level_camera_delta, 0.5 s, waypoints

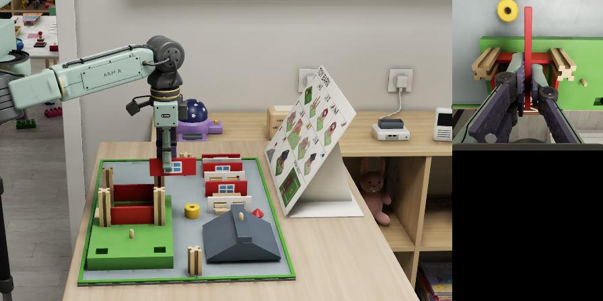R -121 650 1562, 1 100 0, 8 0 -100, 5. Base. Camera 815, 1 37 93, 100 -2 0

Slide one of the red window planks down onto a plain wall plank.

R417485439500500501495 B500500500
